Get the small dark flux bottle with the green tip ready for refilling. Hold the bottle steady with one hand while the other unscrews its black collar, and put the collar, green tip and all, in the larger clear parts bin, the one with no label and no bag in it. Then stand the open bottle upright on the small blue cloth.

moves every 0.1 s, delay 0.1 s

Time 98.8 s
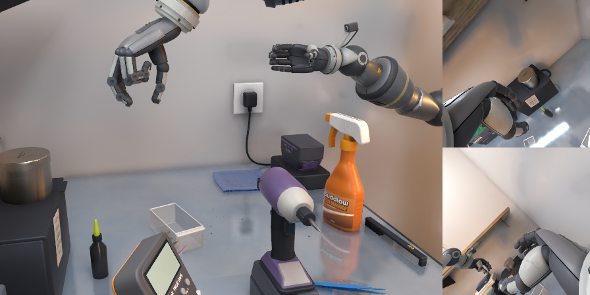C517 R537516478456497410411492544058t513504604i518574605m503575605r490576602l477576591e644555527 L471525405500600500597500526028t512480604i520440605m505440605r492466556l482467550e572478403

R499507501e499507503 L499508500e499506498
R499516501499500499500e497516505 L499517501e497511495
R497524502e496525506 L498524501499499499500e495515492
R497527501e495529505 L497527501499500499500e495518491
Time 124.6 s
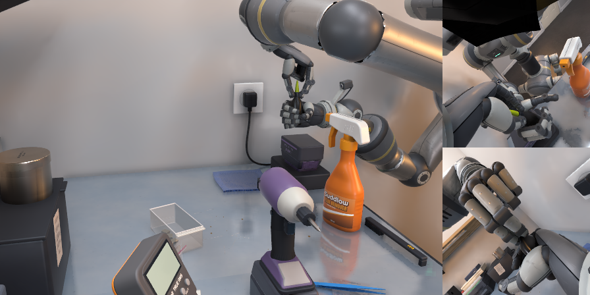C517 R537548478456496410411492545008t513503604i516525581m504522575r494519570l485524575e635600531 L543539490500600500400500492006t513471604i520453605m505451605r491464547l482465542e550502421

Ri500500495m500501495r499502496l502499495
Ri500500495m500501495r499502496l502499495 Lt501486495
Ri500500495m500502495r500502496l502500495 Lm500506497
Ri500501495m500502495r500502496l502500495
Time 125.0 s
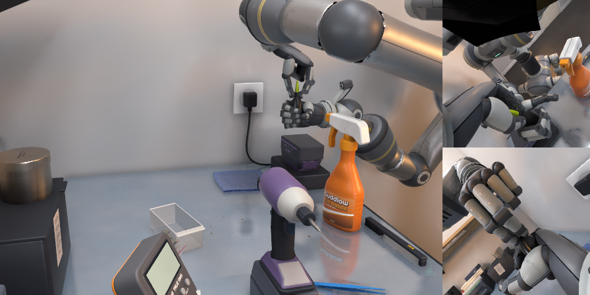C517 R537548478456497410411492545008t513504604i516525575m504523568r493521564l485523569e635600531 L543539490500600500400500492006t512471604i521454605m505451605r491464547l482465542e550502421

Ri500501496m500502496r500502496l502500495 Lm500507497
Ri500501496m500502496r499502496l502500495
Ri500501496m500503496r499503496l501500495
Ri500501496m500503496r499503496l501501495
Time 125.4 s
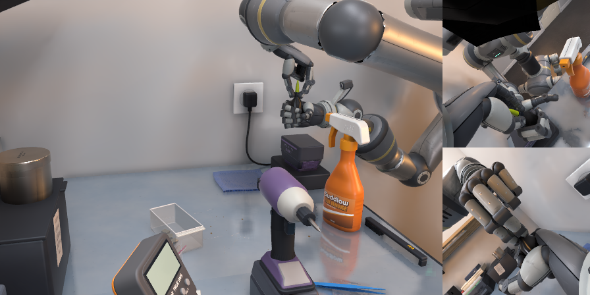C517 R537548478456497411411492545009t513504604i516526569m504526563r493523558l485523564e635600531 L543539490500600500400500492006t512471604i521454605m505451605r491464547l482465542e550502421

Ri500502496m500503496l501501495
Ri500502496m500503496r499503497l502501495
Ri500502496r499503497l502501495 Lt503480492i497511496m500510495l500500501
Ri500502496m500503496r500503496l502501495 L500499500t504474488i496514494m499513493
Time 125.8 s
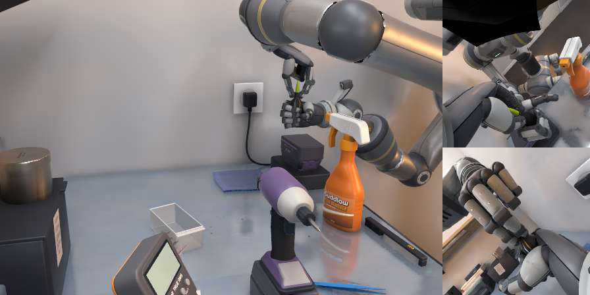C517 R537548478456496410411492545012t513504604i516528564m504529559r492525556l485524558e635600531 L543539490500600500400500492006t512471604i521454605m505450605r491464547l482465542e550502421

Ri500502496m501503496r500503496l502502495 L501499500500492500500t503481493i497511496m499510496
Ri501502496m501502495l501502495 L501499501500479500500m499510495
L500500500500471500500t504480492i498511495m501511494
Ri501503497m499503496r499503497l499502497 L500500500500469500500t505481492m501511494l500500499e508506477
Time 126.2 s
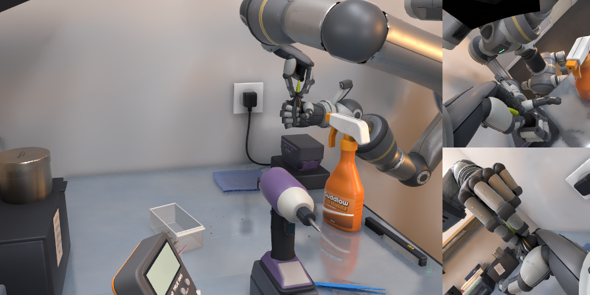C517 R537548478456497410411492544014t513504604i516530559m505530558r493527554l485525554e635600531 L543539490500600500403500477005t511470604i520454605m504450605r491464547l481465543e551502418

Ri500503497 L500500500500476500500t506484494i498509496m500510495
Ri500503497r498503496l499502498 L500500500501488500500i498508497
Ri500502496m499502495l499502497 L500500501t507481493i498508497m499514494
Ri500502495m500502494 Lt507478491i497509496m500515493
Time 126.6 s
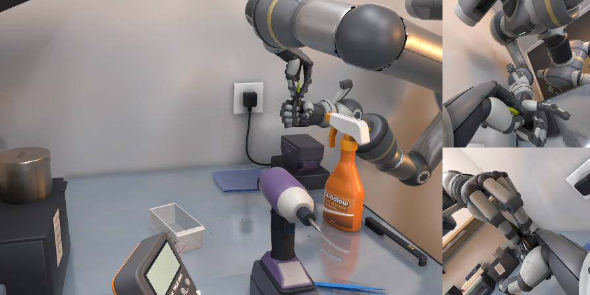C517 R537547478456496410411492544015t513504604i517531559m504531558r492527554l483526553e635600532 L543539490500600500416500445004t510469604i520456605m505449605r491464547l481465542e554504410

Ri500501494r500502495 Lt506477490i497510495m500515492
L500499501500490500500t506479491i497509496
L499499501500472500500t506480492i497508496m498512494
L499499501500469500500t506482492i497506497
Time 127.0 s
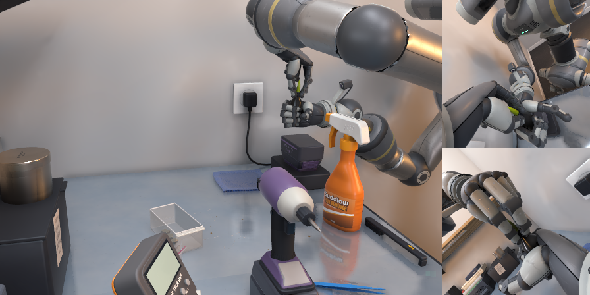C517 R537548478456496410411492544014t513504604i516531557m504530557r492527553l482526552e635600531 L544539490500600500420500440004t511469604i521457604m509448605r491464547l481465542e555504409

L500499501500484500500t508483493i498505498
L499500502500496500500i498504498m497516492
Lt507482492m497518491
Lt502480491i499504498m498518491
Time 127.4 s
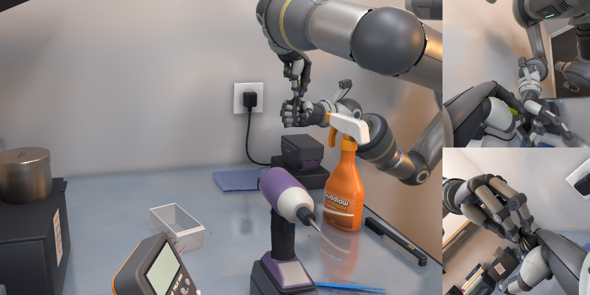C517 R537548479456496410410492544014t513504604i516531557m504530557r492527553l482526552e635600532 L544539490501600500440500420001t515467603i519459603m506448605r491464547l481465542e558505403

Lt498493498i500501500m500508497
Lt496505502i500502500m505496502
Lt495506502i500502499m505494502
Li500500499m503496501
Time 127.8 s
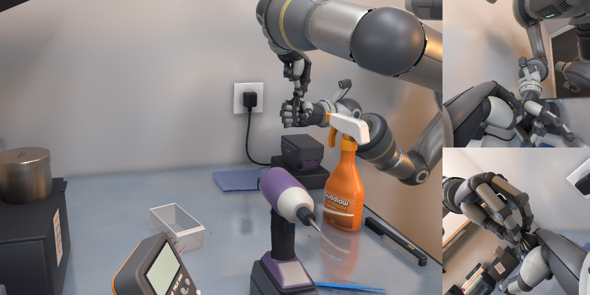C517 R537548478457497410410492544014t513504604i516531557m504530557r492527553l482526552e635600532 L544539490501600500440500420000t521463602i520458604m503451604r491464547l481465542e558505403

Lt496504500m501497500
Lt496504501i500499500
Lt496507501i500495500m501495500
Lt495512501i500487500m500493500r500501504l500500501
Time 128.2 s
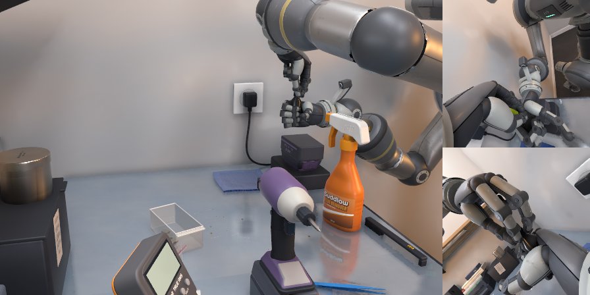C517 R537548478456497410410492544014t513504604i516531557m504530557r492527553l482526552e635600532 L544539490501600500440500420005t518469603i520456604m506446605r491464547l481465542e558505403

Lt494512500i500484500m500495500r500501503l501502504
Lt497506500i499485500m499498500r500502506l501503504
L500500500i499494501m499501500l501502505
Li500501501r500501504l500500502
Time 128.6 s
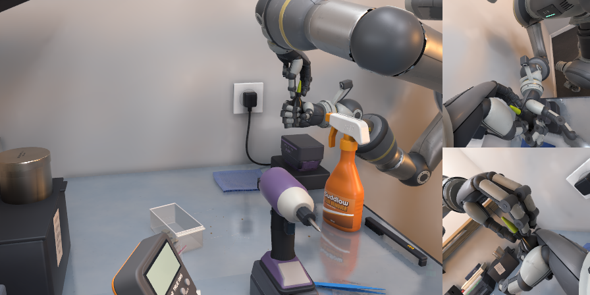C517 R537548478456497410411492544014t513504604i516531557m504530557r492527553l482526552e635600531 L543539490500600500440500420027t512480604i520441604m506441605r491465551l482467545e558505403

Li500504501l501500502
Lr500500502
L500500500500508500500l501500501
L499500500500523500500l500500501
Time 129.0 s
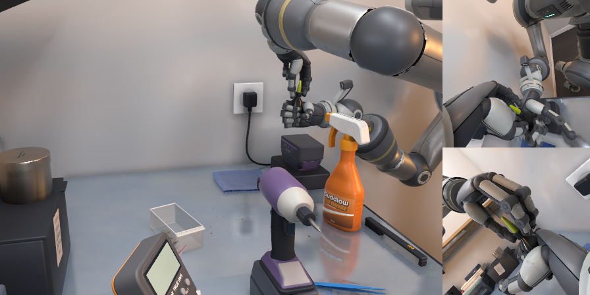C517 R537548478455497411411492545014t513504604i516531557m504530557r492527553l482526552e635600531 L543539490500600500440500420025t512480604i520441605m505442605r491466555l482467548e558505403

L499500501500533500500l500500501
L500500501500536500500l500500501
L500499500500536500500
L500499500500536500500e489499528
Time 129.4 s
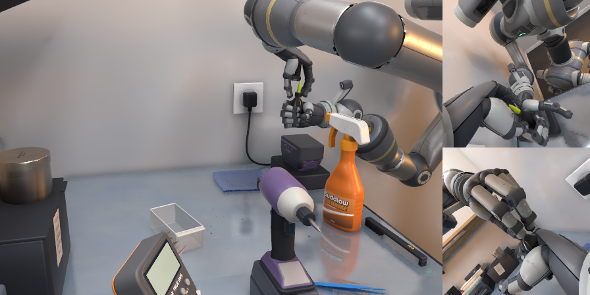C517 R537548478455497411411492545014t513503604i516531557m504530557r492527553l482526552e635600531 L543539491500600500411500454025t512480604i520442605m505442605r491466556l482468549e553503413

L500500500500528500500
L500501500500513500500
hold
hold
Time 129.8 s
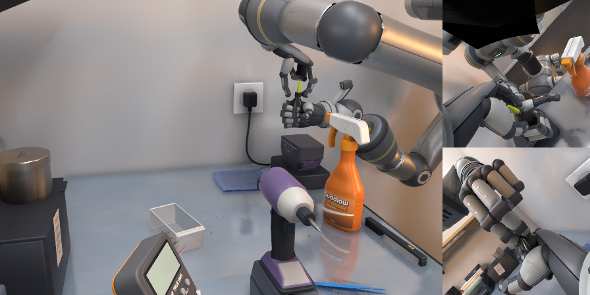C517 R537548478455496411411492545014t513504604i516531557m504530557r492527553l482526552e635600531 L543538491500600500400500491025t512480604i520442605m505442605r491466556l482467550e550503421

hold
L503500500t500498500i500503500m500503500
L506500500i500502500m500502500
Lt501493499i500504499m500504499r500500498l500500499
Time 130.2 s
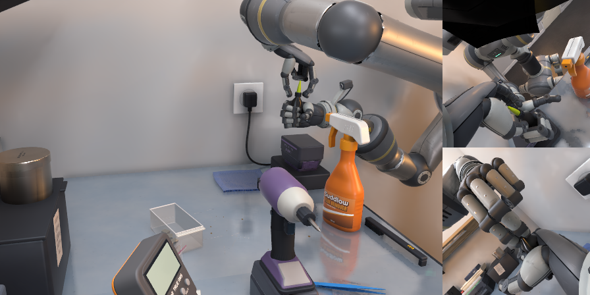C517 R537548478455497411411492545014t513504604i516531557m504530557r492527553l482526552e635600531 L544538490500600500400500491023t513479604i520443606m505443605r491466556l482467550e550502421

Lt500499500i500501500m500501500r501500500l500500501
L500500500t500498500i500502500m500502500l501500500
Lt500494499i499504499m500503499r500500499l501499499
Lt501492498i499505499m500505499r500500497l501500498
Lt501488497i499506498m500506498
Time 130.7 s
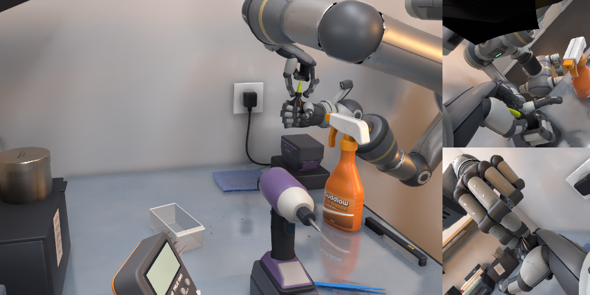C517 R537548478455497411411492545014t513504604i516531557m504530557r492527553l482526552e635600531 L545538490500600500400500491017t513476604i520446605m505446605r492466555l482467550e550502421

Lt501489497i500505499r500500498l500500498
Lt501489497i500505499m500504499r500500498l500500498
Lt501489497m500504499r500500498
Lt501488496i499505499r500500498l500500498
Lt501487496m500504499r500500498
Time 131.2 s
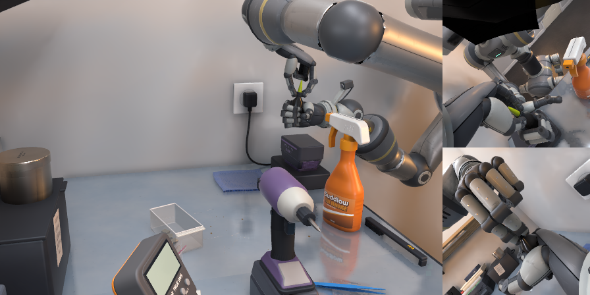C517 R537548478455496411411491545014t513504604i516531557m504530557r492527553l482527552e635600531 L545538490500600500400500491008t513472604i520451604m505451604r492467551l482467546e550502421

Li499505499r500500498l500499498
Lm500505498r500499498
L501500500500497500500
L500500500500480500500l500499499
L500500499500461500500
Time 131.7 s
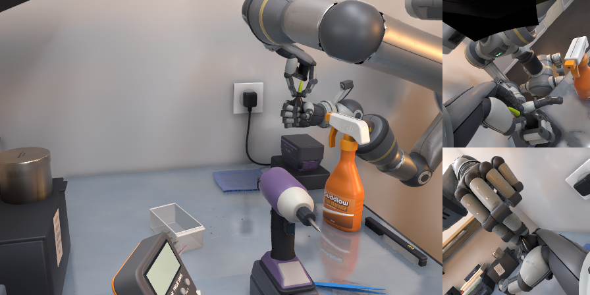C517 R537548478455496411411491545014t513504604i516530557m504530557r492527553l482527552e635600531 L545539491500600500401500485008t513472604i519452605m506451604r492466548l482466544e550502420

L500500499500452500500t502487496r499499499l500499499
L500499500500451500500
L500500500500451500500t505487496
L500500500500451500500e518510468
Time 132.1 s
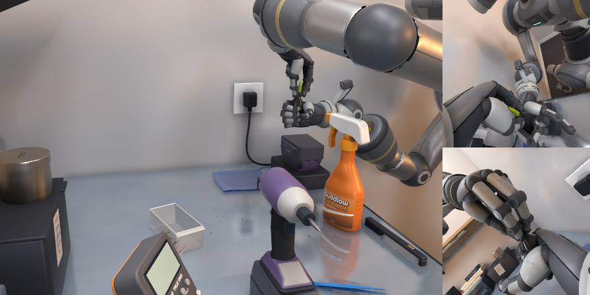C517 R537548478455496411411492545014t513504604i516531557m504530557r492527553l482526552e635600531 L545538490500600500435500424007t509471603i519453605m506450605r491465548l482465543e556504406

L500499500500451500500t508488496m499507497r500499499
L500499501500451500500
L500499500501452500500t507490497i500501499
L499499500501453500500t503492498i500499500
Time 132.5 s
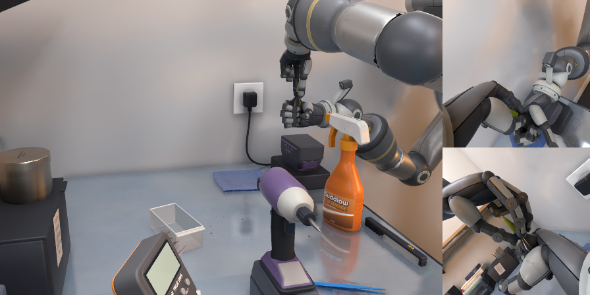C517 R537548478456497410411492544014t513504604i516531557m504530557r492527553l482526552e635600531 L545538490500600499504499400004t515469603i519456604m506449605r491464547l482465543e564507394

Ri501503498m501504497r500504498 L499500500500453500500t499493498i500499500m499509496e503492500
L499500500499452500500i500501500
Ri501504498r501504498 L499499500500451500500t497496498
L499499499500451500500t498495498i500502499
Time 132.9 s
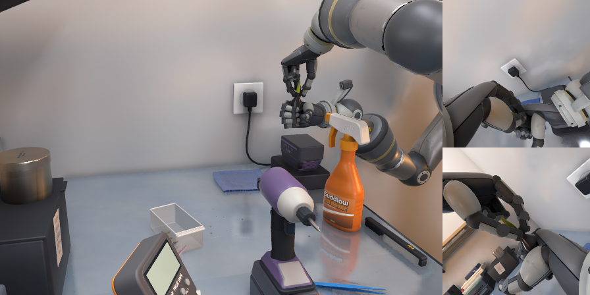C517 R537548478456497410411492544015t513504604i517532559m505531558r492528554l482527552e635600531 L545538491500600500569500427002t516467603i519455604m506449605r491464547l482465543e566503394

Ri500502495m500502494r501503496 L499500499499451500500e493465532
Rm500501493r500502495 L499501499499450499500t499493498i500502499m499511495
L499501499499450499500
L500500498499450500500m499512495e497468546
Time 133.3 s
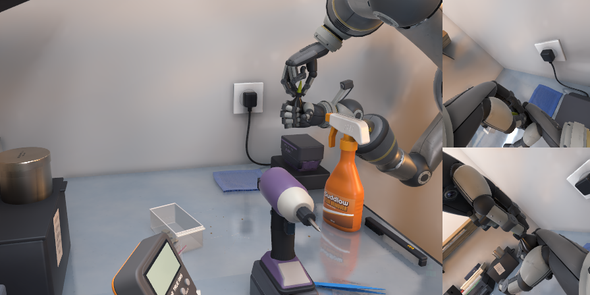C517 R537548477455497411411491545015t513503604i517532558m505531558r493528554l482527552e635600531 L544538491500600501600500493003t515468603i519457603m505448605r491464547l482465543e563488407

L501500498499450500500t499491497
L500500498499451499500i500500501
L501500499499467499500i500499501e498491529
L501500499499487499500
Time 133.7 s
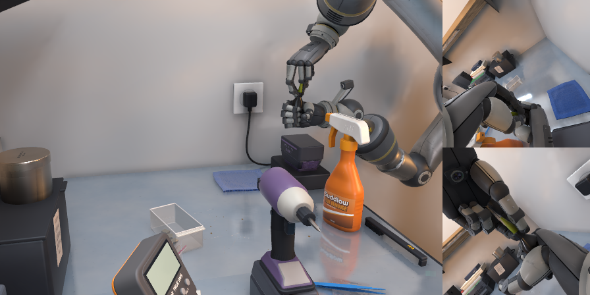C517 R537548477455497411411491545015t513504604i517531558m505530557r493527553l482527552e635600530 L544538491499600501580500560003t513469604i519459602m505448606r491464547l482465543e563476426

L501501497499497499500
hold
Lt500491497i500497501m500512495
L501501499t500496499i500499500m500505498
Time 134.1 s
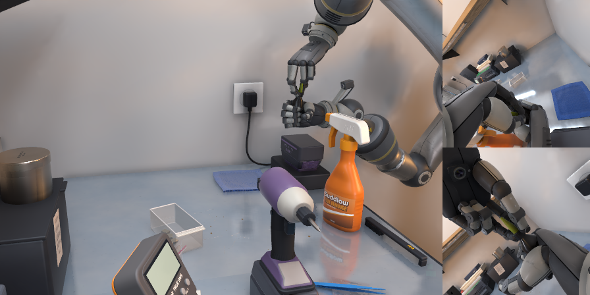C517 R537548478455497411411491545015t513504604i517531558m505530557r493527553l482527552e635600530 L544538491499600501577500564003t513469604i519459602m505448606r491464547l482465543e562476429

Lt500501500i500499500m499500500
Lm499500500
Lm500499500
Lt500501500i500498501
Lt500502500i501496501m500498499
L501500498t500506500i501488502m500495499r500500501l500500501
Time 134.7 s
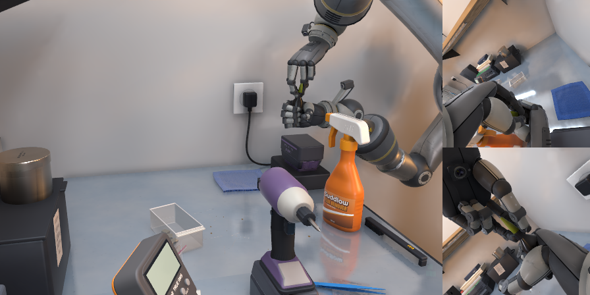C517 R537548477455497411411491545015t513503604i517531558m505530557r493527553l482527552e635600530 L544538491499600501577500564006t513471604i519459602m505445606r491464547l482465543e562476429

Lt500507500i501482502m500494499r500501503l501502502
Lt500506501i501479503m501496500l500502504
Lt500504501i500484501m501500500r500502505l500501503
Li500497501r500500504l500500502
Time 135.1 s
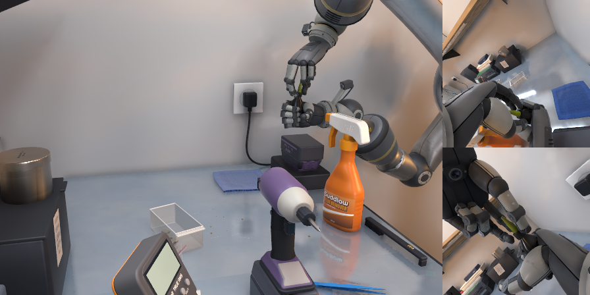C517 R537548478455497411411491545015t513504604i517532558m505530557r493527553l482527552e635600531 L545538490499600501577500564023t513477604i520443604m505440605r492465549l482467545e562476428

Lt500501500i500503500m500502500r500500503l500500501
Li500506500r500500503l500500501
L500501500500501500500r500500502l500500501
L500501501500516500500l500500501
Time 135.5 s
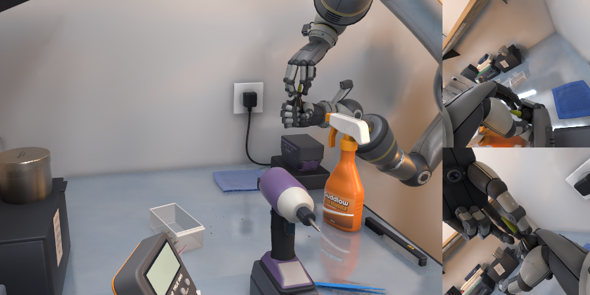C517 R537548478455497411411492545015t513504604i517532558m505530557r493527553l482527552e635600531 L545538490500600500577500564025t513479605i520440605m505442605r492466553l482467547e562476428

L499500502500536500500r500500501l500500501
L499499501500547500500l500500501
L500500500500549500500l501500501e500529455
L500500500500549500500l501501502
